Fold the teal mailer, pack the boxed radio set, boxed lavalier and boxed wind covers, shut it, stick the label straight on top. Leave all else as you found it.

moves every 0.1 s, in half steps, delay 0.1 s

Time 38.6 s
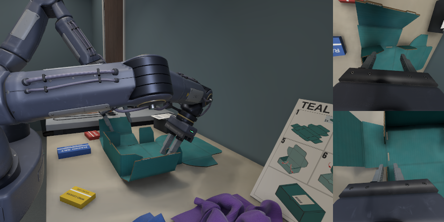C513 R504573411456588483452494588028e490506354 L458561451533593518582463544070e390446456

R530514517505500491500
hold
hold
hold
R500500500501500498484
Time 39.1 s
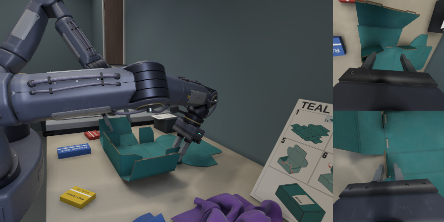C513 R510576415461591486452493588028e489509360 L458561451533593518582463544070e390446456

R500500500500500500472
R500498500500500500500
R498498499
hold
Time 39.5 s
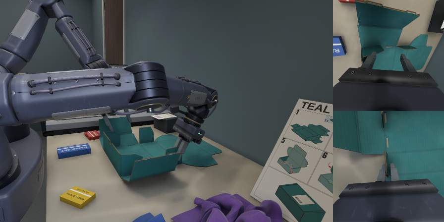C513 R511576415461591486452493588005e489509360 L458561451533593518582463544070e390446456

R496498499501500496500
R494492498510500484500e510474455
R491486495518500468500e515450418
R488484493523500460500
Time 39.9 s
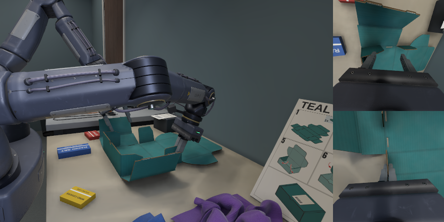C513 R510575414468594490452494587002e490506356 L458561451533593518582463544070e390446456

R486484493525500456500
R486486493525498456500
R486486493524498458500
R484488490526498458500e482444444
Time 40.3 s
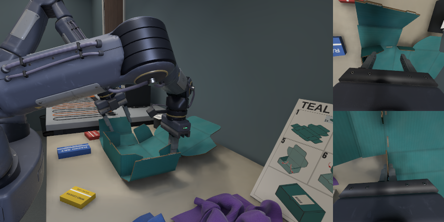C513 R508572413499600506450495587002e490492339 L458561451533593518582463544070e390446456

R484488490527500456500e479446452
R483490489525500454500e476448468
R483492489525500454500 L497504501
R483494489524498458500
